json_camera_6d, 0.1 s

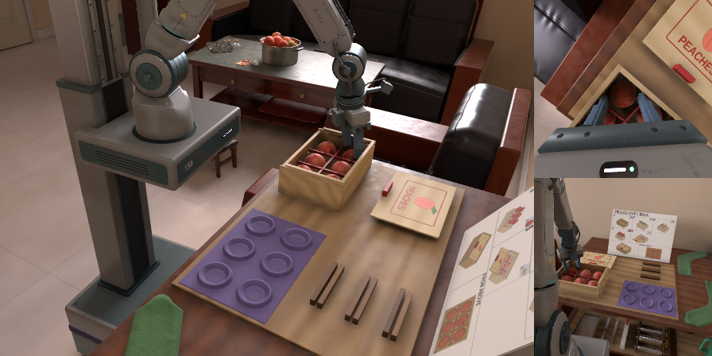R 215 -78 1131, 14 80 59, 28 54 -80, 55. Camera 1401, 4 -84 -54
{"arm": {"position": [0.215, -0.078, 1.131], "rotation": [0.950, -0.275, 0.148, 0.279, 0.538, -0.795], "gripper": 0.055}}

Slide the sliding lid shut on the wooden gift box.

{"arm": {"position": [0.211, -0.110, 1.107], "rotation": [0.946, -0.278, 0.167, 0.296, 0.533, -0.793], "gripper": 0.051}}
